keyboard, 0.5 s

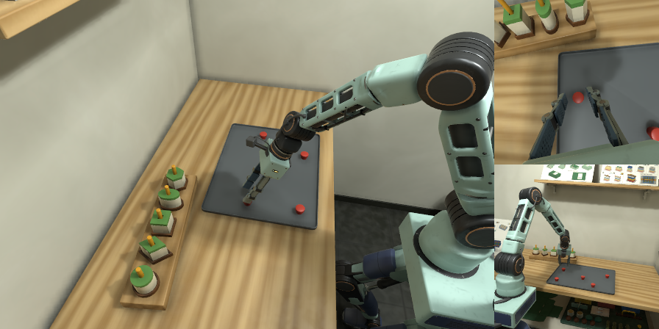R 14 715 590, -44 90 -2, -2 1 100, 47. Base. Camera 1606, 1 71 70, 100 -1 0

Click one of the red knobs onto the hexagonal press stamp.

> f29 s1 x3
